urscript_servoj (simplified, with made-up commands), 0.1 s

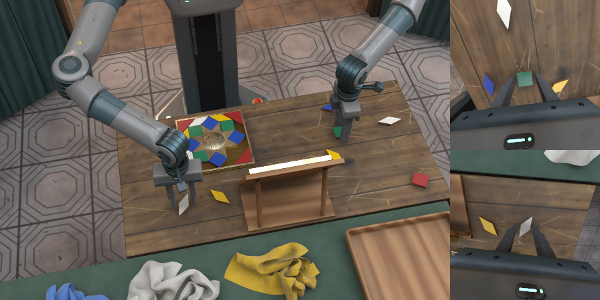R joints 86 28 -96 76 -92 81 -127, 714 -183 36, 0 0 -100, -8 -100 0, 45. L joints 87 56 -102 110 -97 76 -39, 556 332 21, 0 0 -100, 100 -6 0, 57. Torso joints 670. Base. Camera 1609 -151 1471, -59 7 -81, 18 98 -5
right: servoj([1.4940, 0.4845, -1.6791, 1.3251, -1.6105, 1.4099, -2.2134])
right: rq_move(166)
left: servoj([1.5173, 0.9817, -1.7849, 1.9131, -1.6936, 1.3330, -0.6846])
left: rq_move(141)
set_torso([0.670])
set_base([0.000, 0.000, 0.0000])

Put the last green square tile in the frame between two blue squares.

left: servoj([1.5168, 0.9819, -1.7849, 1.9146, -1.6931, 1.3329, -0.6835])
left: rq_move(183)
set_base([0.000, 0.000, 0.0002])
